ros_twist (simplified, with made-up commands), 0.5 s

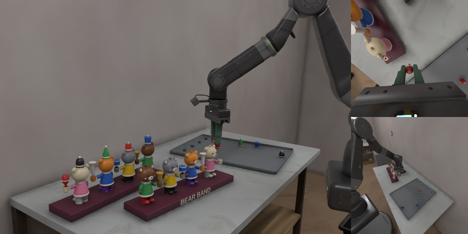R 557 43 127, 0 0 -100, 68 -73 0, 20. Base. Camera 254 1192 458, 37 -91 -21, -93 -38 2

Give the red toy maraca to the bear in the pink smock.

twist: {linear: {x: -0.066, y: 0.132, z: -0.008}, angular: {x: 0.00, y: 0.00, z: 0.00}}
gripper: {position: 0.016}
cmd_vel: {linear: {x: 0.000, y: 0.000}, angular: {z: 0.000}}
